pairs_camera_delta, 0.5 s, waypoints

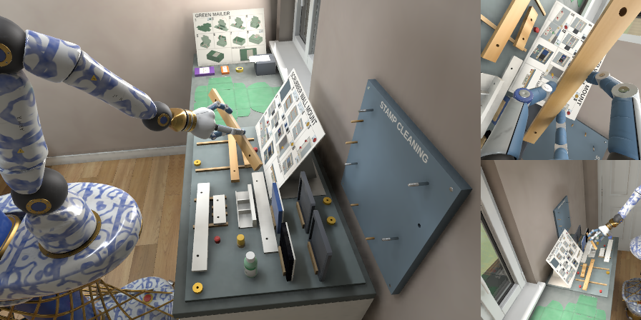R -31 -102 927, 70 3 71, 55 -65 -52, 62, tips 0 -16 149, 44 25 147, -44 25 147. Base. Camera 801, -4 -74 -67

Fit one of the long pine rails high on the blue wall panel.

position x=+98 y=+32 z=-167 rotation rx=-3.0 ry=+20.5 rz=-7.7 grip=-15 thumb thumb_x=+0 thumb_y=+10 thumb_z=-4 index index_x=-2 index_y=-7 index_z=+0 middle middle_x=+3 middle_y=-7 middle_z=+0
